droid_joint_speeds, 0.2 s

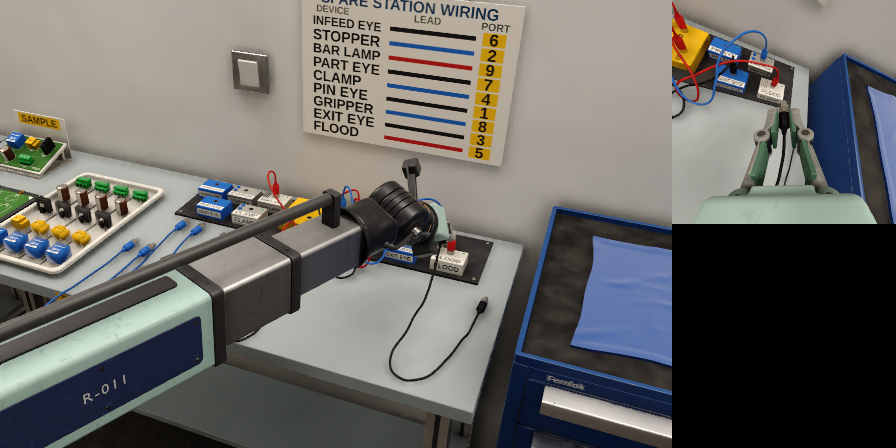R joints 22 87 94 94 19 -35 127, 835 -265 148, 81 -11 -58, 15 -91 39, 13. Torso joints 684. Base. Camera -130 -475 753, 79 33 -52, 39 -92 1

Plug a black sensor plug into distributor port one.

[-0.46, 0.11, -0.012, -0.011, -1.32, -0.30, 0.27, 1.00, 0.000, 0.000, 0.000, 0.00]
